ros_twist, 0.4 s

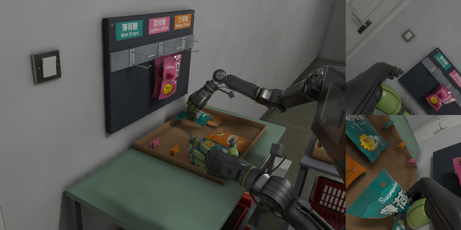R 516 -481 93, 34 -21 -92, 51 86 -1, 9, tips 16 26 124, 16 57 125, 7 43 72, -10 41 64, -21 40 58. L 458 128 290, 23 -97 2, -97 -23 -10, 96, tips 15 12 123, 21 -106 124, 4 -106 125, -13 -107 122, -28 -104 102. Base. Camera 524 874 699, 6 -91 -41, -99 -10 6

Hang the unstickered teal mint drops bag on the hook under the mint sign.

right_twist: {linear: {x: -0.042, y: 0.179, z: 0.051}, angular: {x: -0.07, y: 0.40, z: -0.64}}
right_gripper: {position: 0.006}
right_thumb: {thumb_x: 0.000, thumb_y: 0.000, thumb_z: 0.000}
right_index: {index_x: 0.000, index_y: 0.000, index_z: 0.000}
right_middle: {middle_x: 0.000, middle_y: 0.000, middle_z: 0.000}
right_ring: {ring_x: 0.000, ring_y: 0.000, ring_z: 0.000}
right_little: {little_x: 0.000, little_y: 0.000, little_z: 0.000}
left_twist: {linear: {x: 0.000, y: 0.000, z: 0.000}, angular: {x: 0.00, y: 0.00, z: 0.00}}
left_gripper: {position: 0.096}
left_thumb: {thumb_x: 0.000, thumb_y: 0.000, thumb_z: 0.000}
left_index: {index_x: 0.000, index_y: 0.000, index_z: 0.000}
left_middle: {middle_x: 0.000, middle_y: 0.000, middle_z: 0.000}
left_ring: {ring_x: 0.000, ring_y: 0.000, ring_z: 0.000}
left_little: {little_x: 0.000, little_y: 0.000, little_z: 0.000}
cmd_vel: {linear: {x: 0.000, y: 0.000}, angular: {z: 0.000}}
